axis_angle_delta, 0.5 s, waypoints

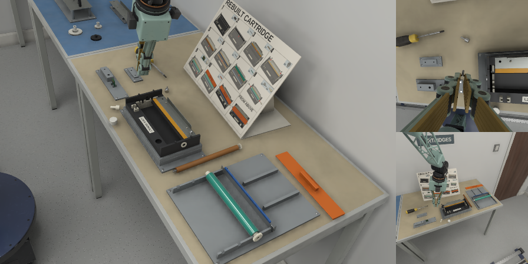R 639 -238 125, 0 26 -97, -20 -95 -25, 8. Base. Camera 197 -1220 818, 43 62 -66, 86 -50 8

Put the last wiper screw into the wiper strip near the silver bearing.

position: 0.6 -2.2 0.8; rotation: 0.52 0.19 -0.83 47.9; gripper: 0.6
base: 0.0 0.0 0.0
